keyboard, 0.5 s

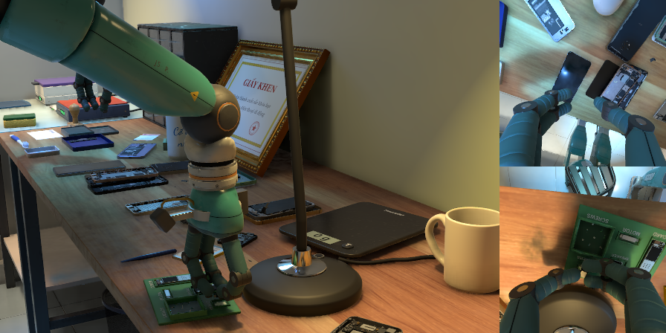R -48 374 811, 1 100 0, -57 1 82, 2, tips 0 -11 129, 12 7 131, -12 9 131. L -346 235 1519, 0 100 0, 73 0 -69, 32, tips 0 25 145, 12 -24 146, -12 -24 147. Base. Camera 391, -1 25 97, 100 2 0

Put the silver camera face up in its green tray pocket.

R> d1 f6 x2
